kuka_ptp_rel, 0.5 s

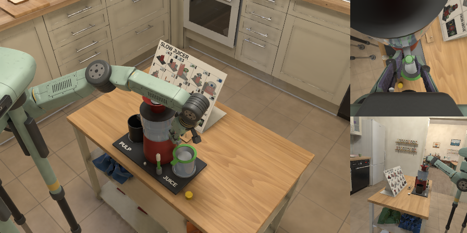R joints 65 112 112 52 71 110 27, 309 -596 200, 31 29 -91, 69 -73 0, 31. Torso joints 617. Base. Camera -506 -743 1100, 71 14 -70, 18 -98 -1

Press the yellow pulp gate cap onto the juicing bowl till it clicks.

PTP_REL {A1 3.85, A2 0.86, A3 0.03, A4 -5.75, A5 1.14, A6 2.63, A7 4.94}
GRIP(46.4)
